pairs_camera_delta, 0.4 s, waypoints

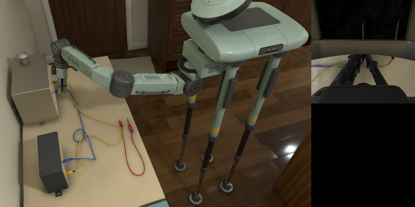R -490 -78 1417, -20 75 63, -34 -65 68, 13. Base. Camera 1859, 3 -72 -69

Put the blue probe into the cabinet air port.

position x=-17 y=+4 z=-5 rotation rx=-0.5 ry=-1.3 rz=+1.5 grip=-13 | base forward=+0 left=+0 turn_left=+0.0
